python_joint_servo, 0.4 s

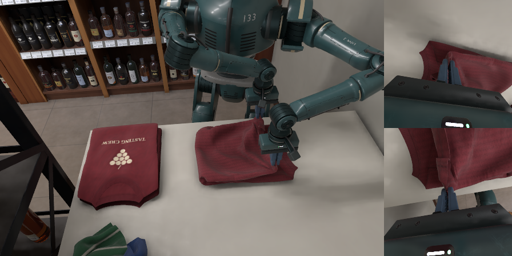R joints 99 -20 -111 105 -88 63 105, 199 139 890, -1 3 -100, 32 -95 -3, 4. L joints 91 49 -108 112 -97 77 82, 410 214 893, -1 5 -100, 31 -95 -5, 4. Torso joints 413. Base. Camera 1011 140 1678, -64 -22 -73, -26 96 -6
right.servo_j([1.724, -0.349, -1.933, 1.834, -1.542, 1.107, 1.830])
right.gripper.move(0.004)
left.servo_j([1.591, 0.863, -1.885, 1.962, -1.693, 1.339, 1.435])
left.gripper.move(0.004)
torso.move(0.413)
base.move(0.000, 0.000, 0.000)

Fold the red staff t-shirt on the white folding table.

right.servo_j([1.689, -0.356, -1.934, 1.818, -1.569, 1.123, 1.834])
right.gripper.move(0.002)
left.servo_j([1.584, 0.868, -1.898, 1.961, -1.706, 1.325, 1.433])
left.gripper.move(0.001)
torso.move(0.416)
